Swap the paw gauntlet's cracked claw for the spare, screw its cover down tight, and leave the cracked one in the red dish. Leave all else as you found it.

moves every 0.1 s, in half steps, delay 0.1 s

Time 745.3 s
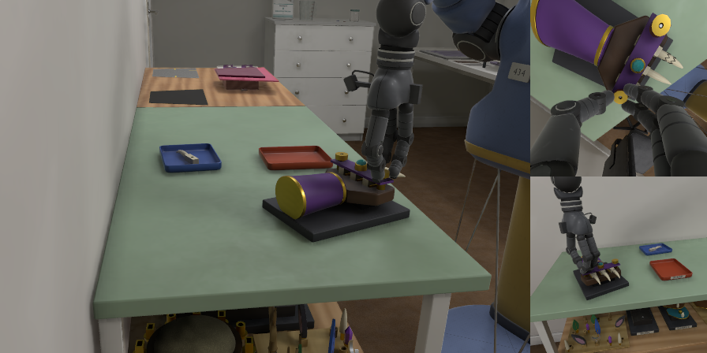C520 R553578476500600500541500591013t500481676i515517678m485516678e555441577

R504496500500394500500
R504496500500392500500e543470483
R504496500500392500500
R504496500500392500500
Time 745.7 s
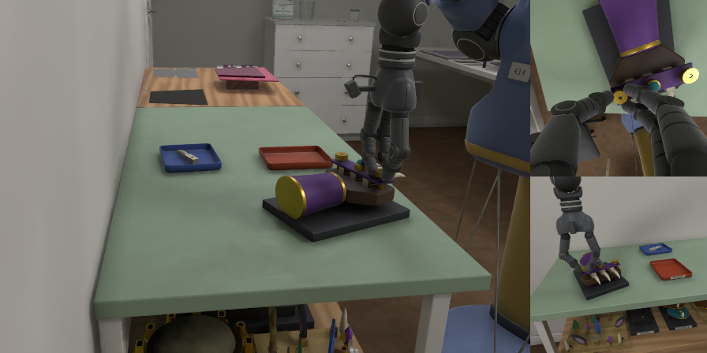C520 R553578476500600500464500593013t500481676i515517678m485516678e564434574

R504496500500394500500e544474480
R504496500500394500500
R504496500500392500500
R504494500500392500500e549478478
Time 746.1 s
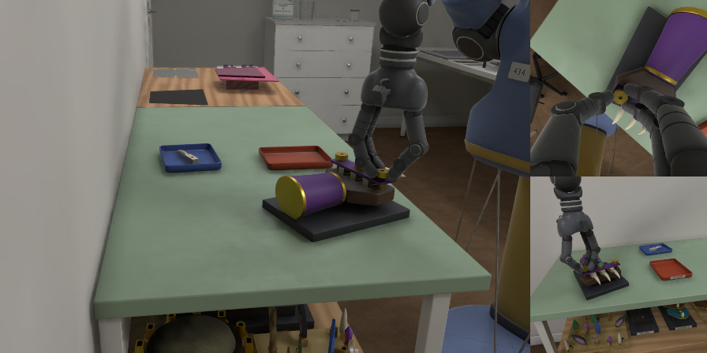C520 R554578476500600500408500540013t500481676i515517678m485516678e574428571

R503492501500394500500
R503492501500400500500
R503492501500438500500
R504492500500476500500
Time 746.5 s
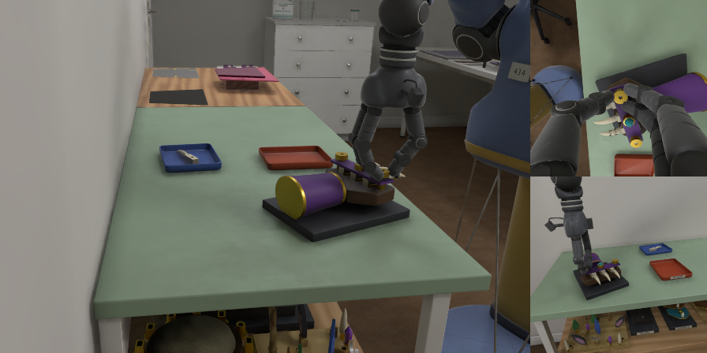C520 R554578477500600500405500468013t500481676i515518678m485516678e583423567

hold
R504494498
R504494498500504500500t500506497i500493497m500495498
R504496498500512500500t500502499i500498499m500498499e477512503
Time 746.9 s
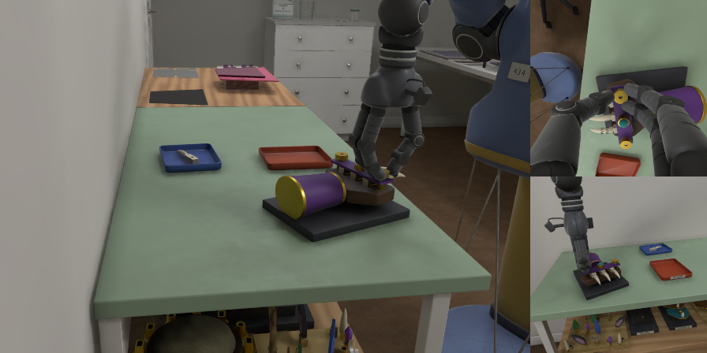C520 R554578477500600500407500464013t500482676i515518678m485517678e583423567

R504500498500528500500t500499500i500501500m500501500e448526515
R503500497500560500500t500498500i500502500m500502500e398554535
R503498497500590500500t500496500i500503500m500503500e365582544
R501498497500606500500t500496500i500504500m500502499e386580533
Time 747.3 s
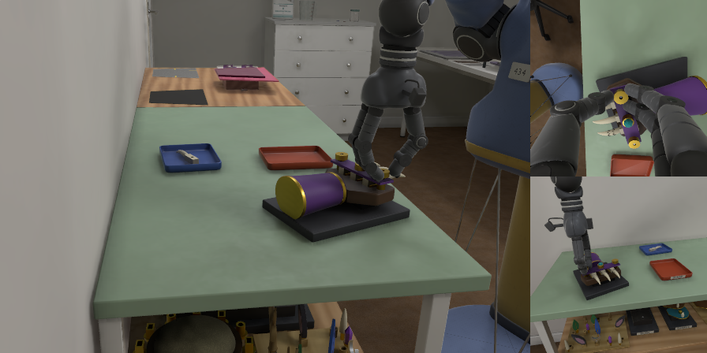C520 R554578476500600500400500495018t500480676i515520679m485520679e564433575

R502498499501610502500m500501499
R503498497503606501500m500502500
R503498497501604502500
R499500498501602502500
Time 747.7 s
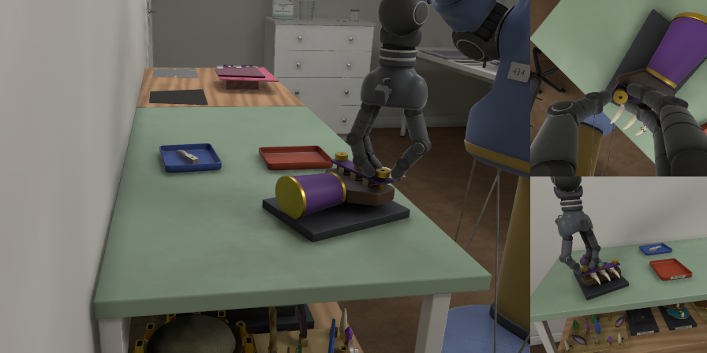C520 R554577476500600500426500568024t500476676i515523679m485522678e552443578

R500500500500602500500e467538503
R500500500500602500500
R500496500500602500500
R500498500500602500500
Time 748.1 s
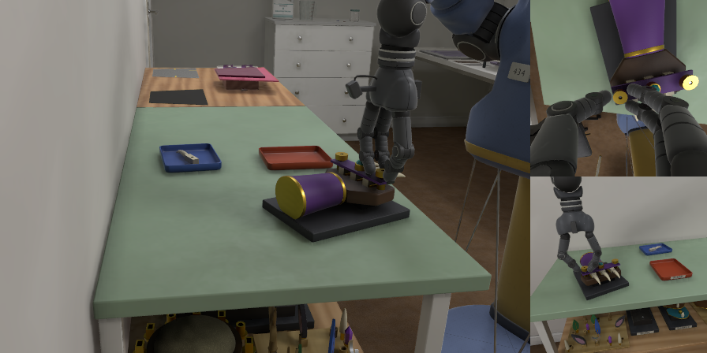C520 R553578476500600500493500600024t500476676i515523679m485523678e545450580

R500498500501602502500e475536497
R500498500503598501500
R502498499500592500500e482526499
R503498501500590500500e489516500
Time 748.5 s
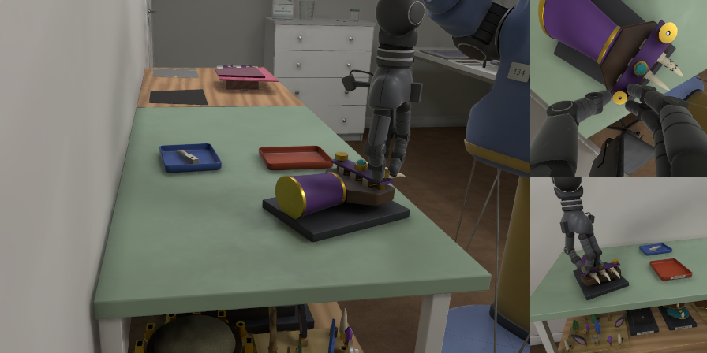C520 R552578476500600500563500578024t500476676i515523679m485523678e540457581

R502498504501592502500
R503498501501598502500e480532499
R503500501500600500500
R501498502500598500500e481532501
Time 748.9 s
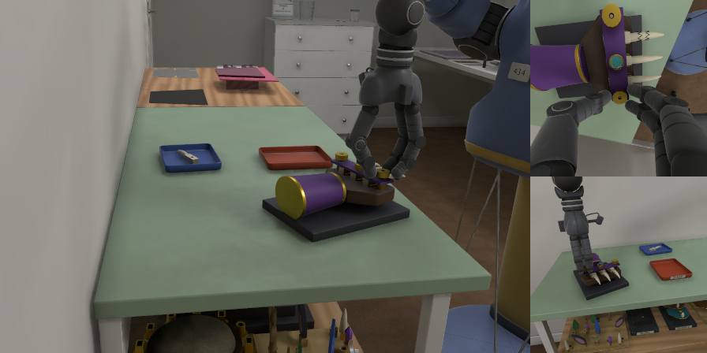C520 R552578477500600500598500519024t500476676i515523679m485523678e537462582

R503498503500596500500
R504496500501598502500
R504498500501598502500e484530498
R504500500500598500500
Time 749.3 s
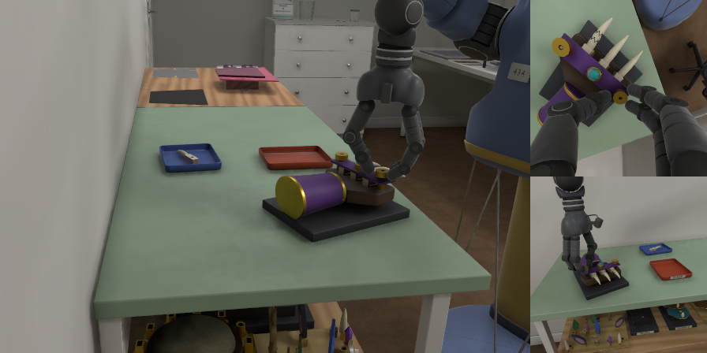C520 R552578477500600500586500449024t500476676i515523679m485523678e533468582

R505498502500596500500e485528500
R503498501500598500500
R504496500500598500500
R506500500500594500500e490526496
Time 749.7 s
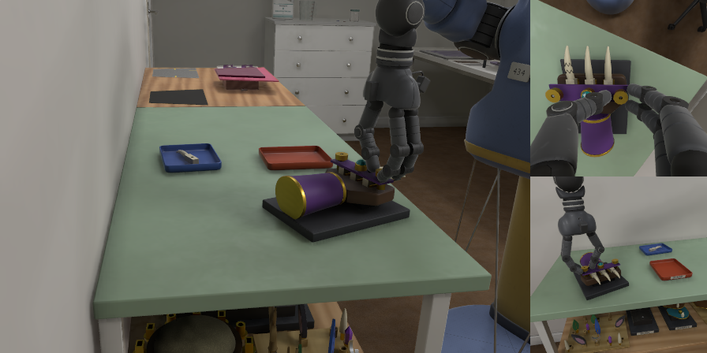C520 R552577478500600500531500405024t500476676i515523679m485523678e530474582

R506500498501590502500e505496496
R506498498501592502500e507488497
R504498500500594500500
R503498501500572500500e491518499
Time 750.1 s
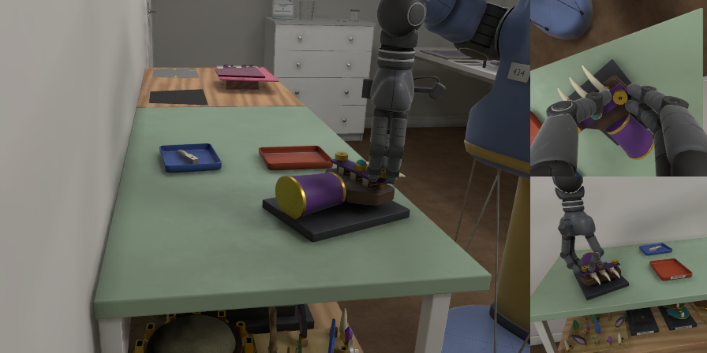C520 R553578477500600500463500407024t500476676i515523679m485523678e530474582

R502500499500534500500
R503496497500508500500
R504498498
Ri500498499m500499500
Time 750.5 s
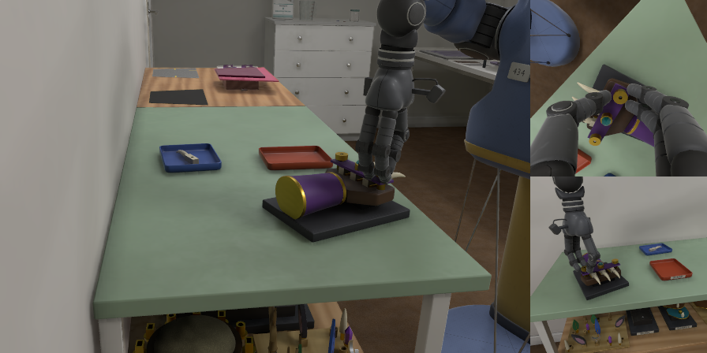C520 R553578477500600500442500419024t500476676i515523679m485523678e530475582

Rt500505500i500493499m500495500e502496499
R502498499500496500500e508484499
R504496498500486500500i500495500m500495500e514472498
R504496498500474500500t500499500i500501500m500495500
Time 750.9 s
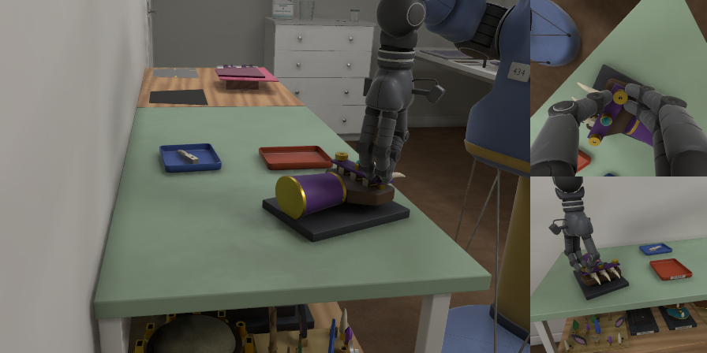C520 R553578477500600500444500417017t500480677i515519678m485519678e532471582

R503498501500450500500t500501499i500499499m500499499
R500498500500424500500t500505498i500496498m500497498
R500496500500408500500t500509497i500493498m500496498
R502496499500404500500t500509497m500495498
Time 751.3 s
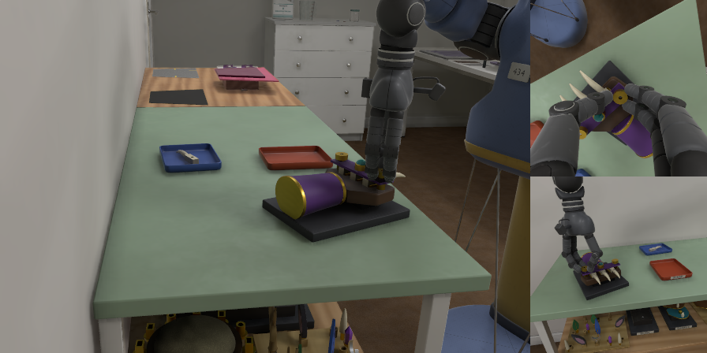C520 R553578477500600500484500401015t500480676i515518678m485517677e533468582

R502496499500402500500t500509497i500493498m500494498e513478499
R502496499500400500500t500509497
R502496499500400500500i500493498e518472497
R502498499500400500500
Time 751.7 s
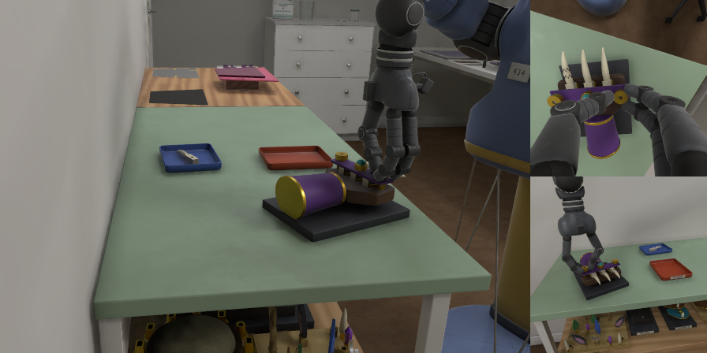C520 R552578477500600500554500416014t500481676i515518678m485517677e537462582

R504496498500398500500e519472494
R503496497500398500500
R504498498500400500500e523470493
R504496498500398500500
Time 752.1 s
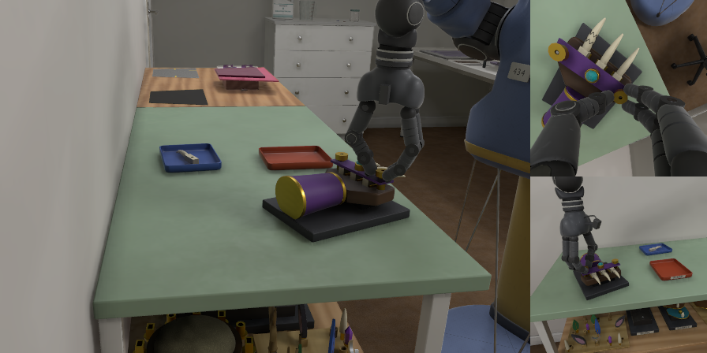C520 R552578477500600500597500476013t500481676i515518678m485516677e541455581

R504496498500398500500
R504498498500398500500e526472489
R504496498500400500500
R504496498500398500500e532468487
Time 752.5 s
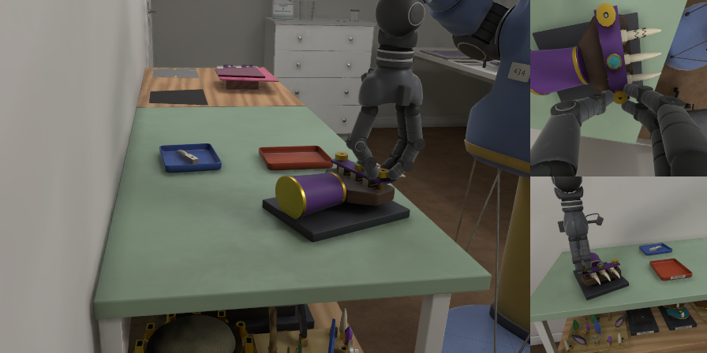C520 R552578476500600500587500549013t500481676i515518678m485516677e547448579

R504498498500398500500
R504496498500398500500
R504498498500396500500e535470486
R504498500500394500500
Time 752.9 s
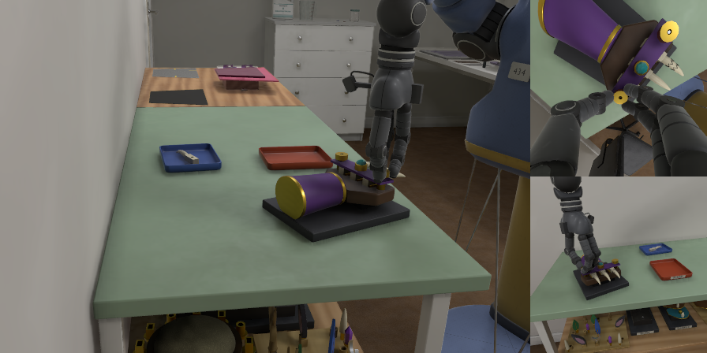C520 R553578476500600500530500595013t500481676i515518678m485516677e555441577

R504496500500394500500
R504496500500392500500e542470485
R504496500500394500500
R504496500500394500500
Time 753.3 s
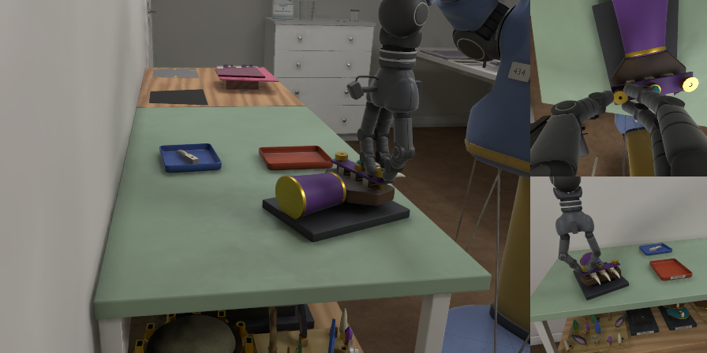C520 R553578476500600500453500588013t500481676i515518678m485516677e564433574

R503498501499394498500e544474482
R503496501499394498500
R504494500500392500500
R503494501500394500500
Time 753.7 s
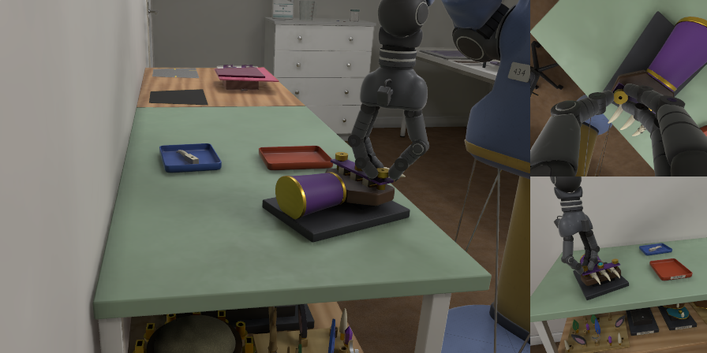C520 R554578477500600500404500529013t500481676i515518678m485516677e574427570

R503492501500392500500
R503492501500420500500
R504492498500462500500
R504494498
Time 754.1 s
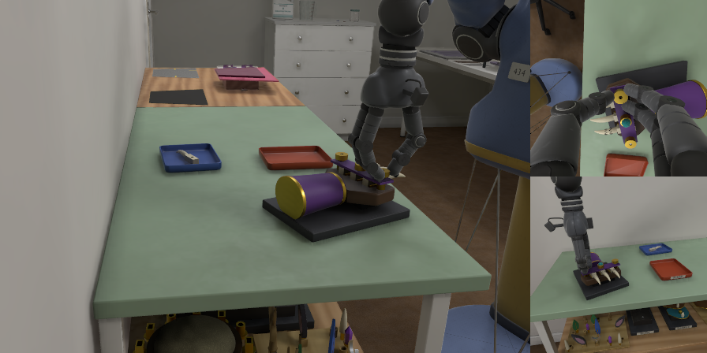C520 R554578477500600500406500465014t500482676i515518678m485517678e582424568

Ri500492497
Rm500495498
R504496498500508500500t500504498i500496498m500498499
R504498498500520500500t500499500i500501500m500501500e472514505
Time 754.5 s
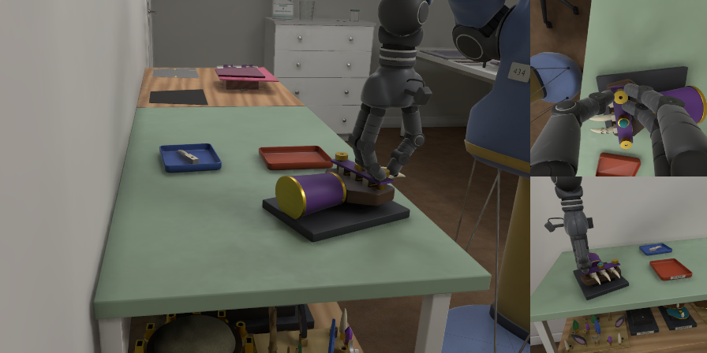C520 R554578477500600500407500464014t500482676i515518678m485517678e581424568

R503500497500548500500t500498500i500502500m500501500
R503498497500582500500t500497500i500503500m500502500
R501498497501602502500t500496500i500504500m500503500
R501498497501606502500
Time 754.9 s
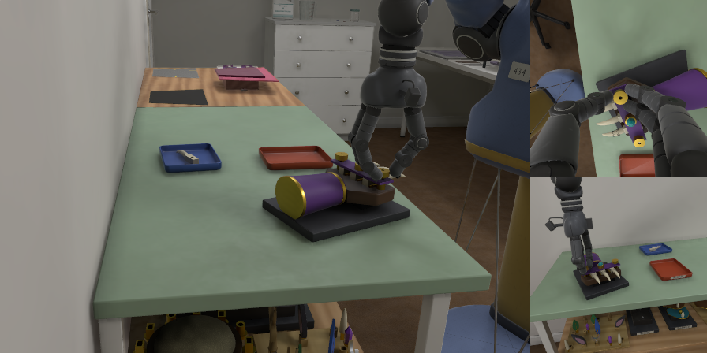C520 R554578476500600500400500508019t500479676i515520678m485520678e572428571

R503498497501608502500e451532513
R503498497500608500500m500501500
R501498497500608500500m500501500
R499498498501608502500e456536509
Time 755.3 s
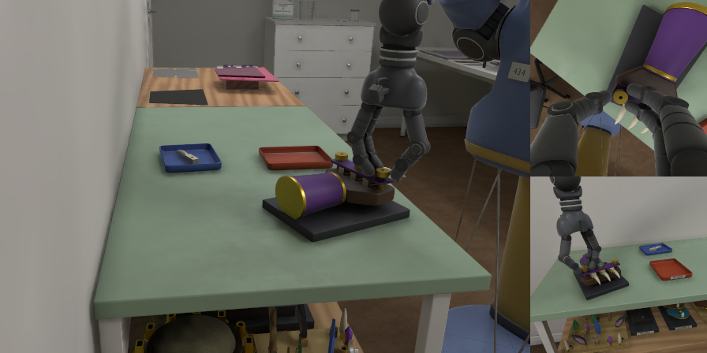C520 R554578476501600500436500577024t500476676i515523678m485522678e561435575

R500498500501608502500
R502498499501606502500e462536507
R500500500500606500500
R500498500500604500500e464536506
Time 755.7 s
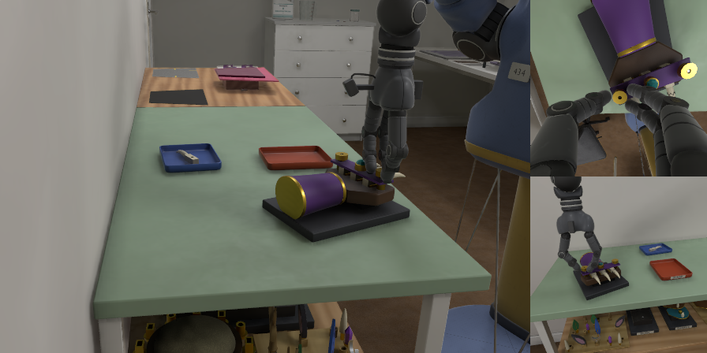C520 R553578476500600500510500599024t500476676i515523678m485522678e553442578

R500498500501604502500
R502498499501602502500
R501498502500602500500e467538505
R501498502500604500500
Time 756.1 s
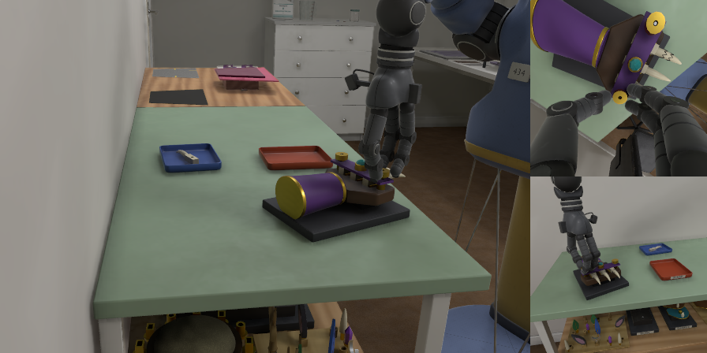C520 R552578476500600500577500564024t500476676i515523678m485522678e546449580

R501498502501602502500
R503498501501602502500e473536502
R503498501500602500500
R505498502500602500500e477536501
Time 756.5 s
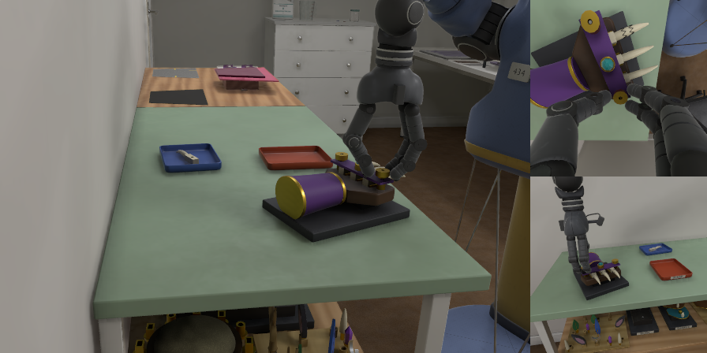C520 R552577477500600500600500493024t500476676i515523678m485522678e540457581

R503498503502600499500
R504498500500600500500e480532499
R504498500500598500500
R505500502501598502500
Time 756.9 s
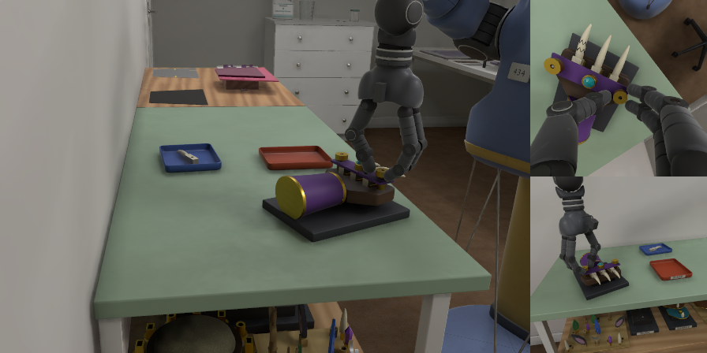C520 R552578477500600499568500427024t500476676i515523678m485522678e535463582

R504498500501598502500e483532496
R506498500500596500500
R506498500500598500500e486530497
R504500500500600500500
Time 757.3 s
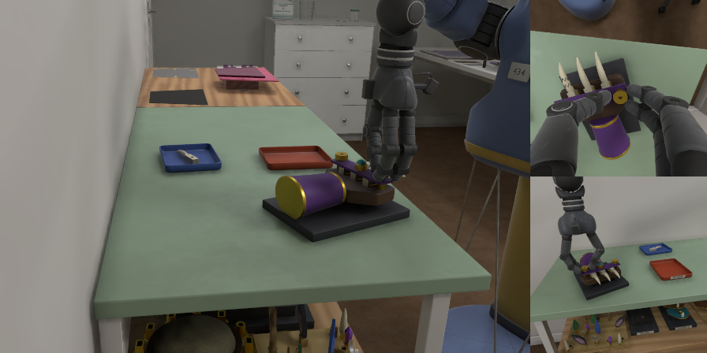C520 R553578478500600500503500400024t500476676i515523678m485522678e532469582

R504500498500598500500e488528496
R504498498500582500500
R506498498500546500500
R504498498
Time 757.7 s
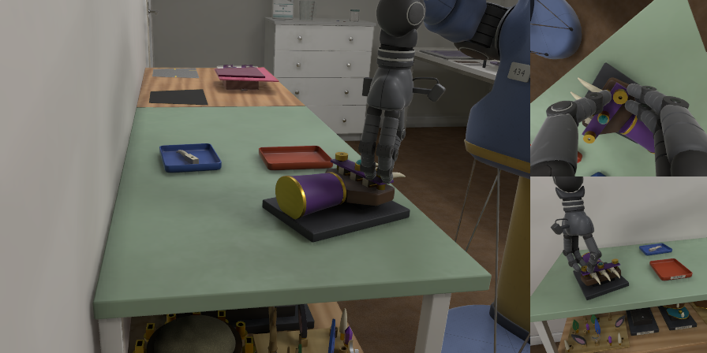C520 R553578477500600500443500418024t500476676i515523678m485522678e530474582

hold
hold
R502498499501498502500t500505500i500494500m500495500e506492498
R504498500501494502500e512478497
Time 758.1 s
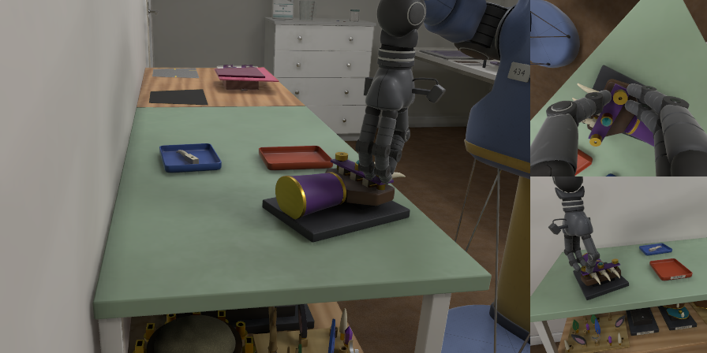C520 R553578477500600500441500419024t500476676i515523678m485522678e531473582

R504496500500482500500m500495500e514472498
R503496501500466500500i500494500m500498500e504488500
R502498499500438500500t500502499i500497499m500497499
R500500500500414500500t500506498i500495498m500495498
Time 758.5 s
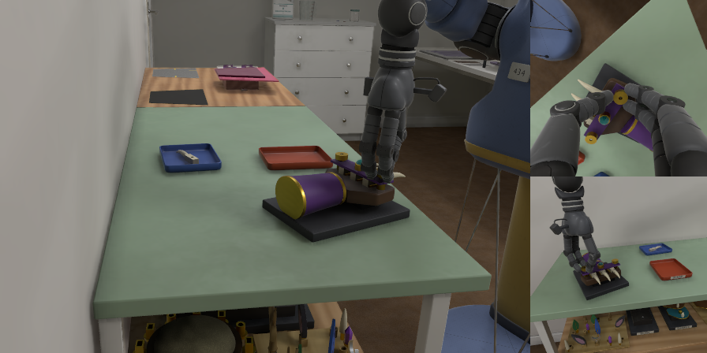C520 R553578477500600500457500410016t500480677i515518679m485519679e532469582

R500498500500404500500t500509497i500494497m500493497e513478499
R500498500500402500500t500510496i500494497
R502496499500402500500i500493497m500492497e516474498
R502496499502400499500
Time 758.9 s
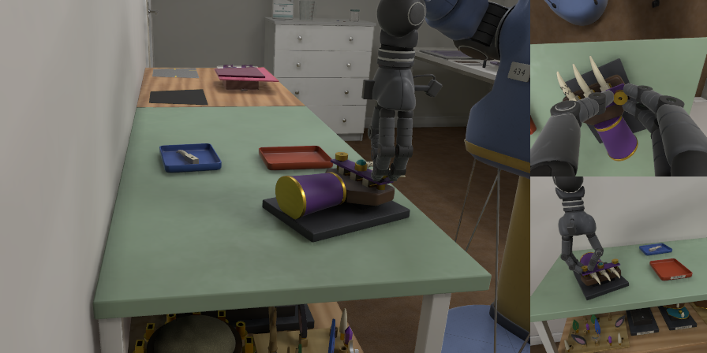C520 R553578478500600500526500403014t500481676i515517678m485518678e535463582

R501496497502398499500e519472494
R501496497500396500500t500509497i500494498m500492498
R501496497500398500500e522470495
R501496497500400500500
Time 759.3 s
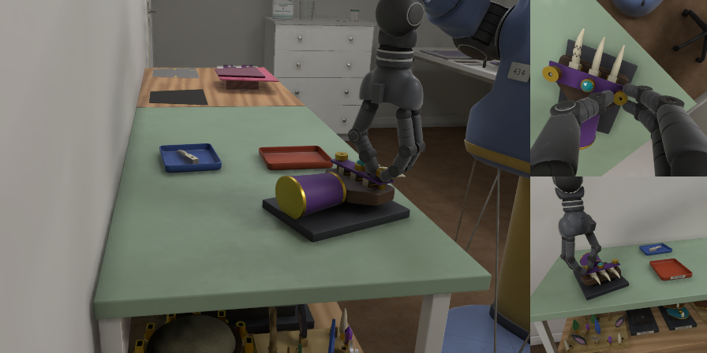C520 R552578477500600500585500447013t500481676i515516677m485518678e540457581

R503496497500398500500e525470492
R503496497499398498500
R503496497500398500500e527470491
R503498497500398500500
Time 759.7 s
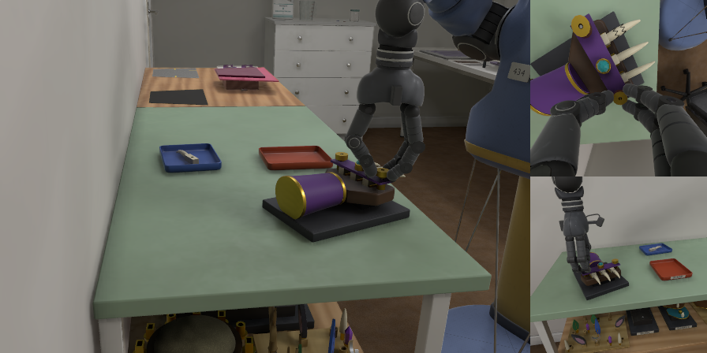C520 R552578477500600500598500520013t500481676i515516678m485517678e546449580

R506496498500400500500e530470488
R506496498500398500500
R506498498500398500500e534470488
R506498500500394500500
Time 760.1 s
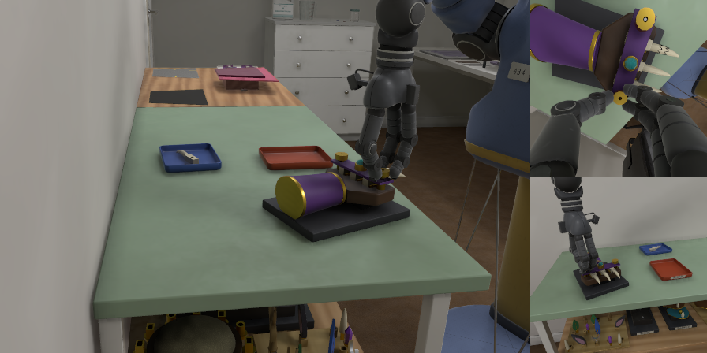C520 R552578476500600500558500582013t500481676i515516678m485517678e553442577

R508496499500394500500e538470487
R506498500499394498500e537470485
R506496500499394498500
R507496501500394500500
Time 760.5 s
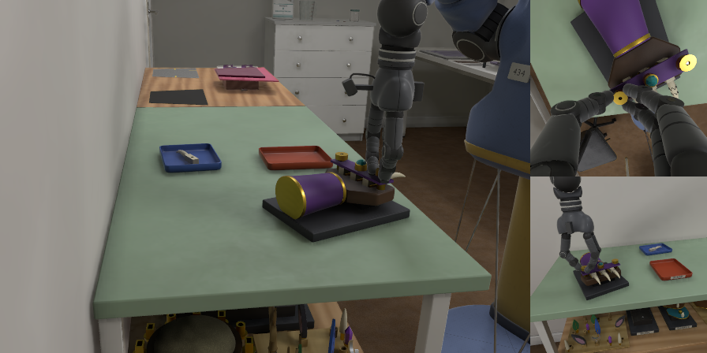C520 R553578476500600500483500599013t500481676i515516678m485517678e562435575

R507498501500394500500
R507498501500394500500e544474482
R506496504500392500500
R506496504500392500500
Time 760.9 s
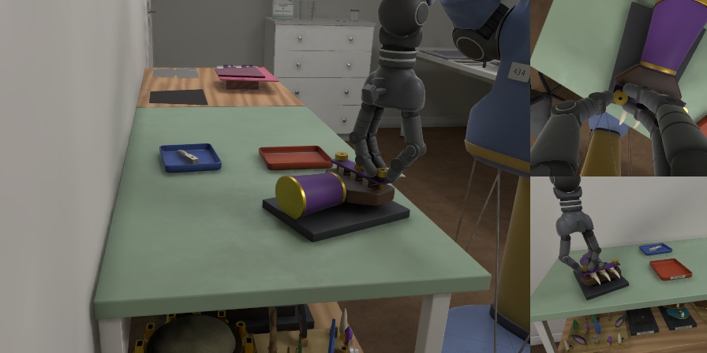C520 R553578476500600500418500557013t500481676i515517678m485517678e572428571

R505496502500392500500
R503494503499394498500e549480478
R503494503501400497500
R503492503500436500500
